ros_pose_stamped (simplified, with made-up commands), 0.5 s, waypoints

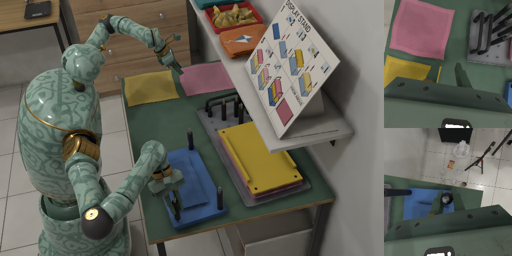R 426 -440 110, 18 -46 -87, -93 -37 0, 21. L 585 268 175, 49 1 -87, 0 -100 -1, 36. Base. Camera 364 -1288 1237, 12 73 -67, 97 -22 -7
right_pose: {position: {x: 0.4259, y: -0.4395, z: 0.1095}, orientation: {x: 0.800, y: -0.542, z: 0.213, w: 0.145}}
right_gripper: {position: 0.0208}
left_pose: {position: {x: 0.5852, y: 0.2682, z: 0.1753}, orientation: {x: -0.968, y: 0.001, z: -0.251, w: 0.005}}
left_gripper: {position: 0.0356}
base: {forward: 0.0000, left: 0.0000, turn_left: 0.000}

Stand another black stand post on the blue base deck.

right_pose: {position: {x: 0.4259, y: -0.4391, z: 0.0977}, orientation: {x: 0.800, y: -0.542, z: 0.213, w: 0.144}}
right_gripper: {position: 0.0000}
left_pose: {position: {x: 0.5854, y: 0.2685, z: 0.1751}, orientation: {x: -0.968, y: 0.001, z: -0.251, w: 0.005}}
base: {forward: -0.0001, left: -0.0001, turn_left: 0.000}
